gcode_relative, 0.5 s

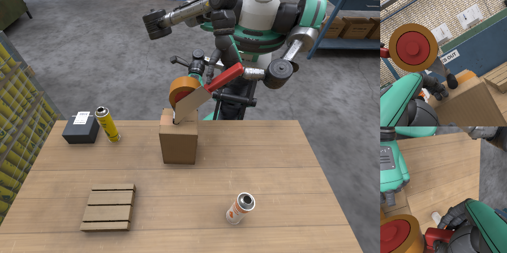R 522 -100 405, 77 -20 -61, -35 65 -67, 16, tips 16 31 124, 21 63 125, 3 62 125, -12 61 122, -27 62 109. L 482 -201 230, 58 -3 -81, -80 -21 -57, 47, tips 15 -16 124, 23 -77 126, 6 -80 126, -10 -40 66, -22 -39 59. Base. Camera 1002 -56 784, -60 -14 -78, -27 96 3

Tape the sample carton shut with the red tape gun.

T1 G91 G1 X-10.1 Y33.7 Z-9.3 A-1.9 B-0.5 C-0.3 S1.5
T2 G91 G1 X0.0 Y0.0 Z0.0 A0.0 B0.0 C0.0 S32.5
T2 M100 (middle) 0.0 1.5 0.1
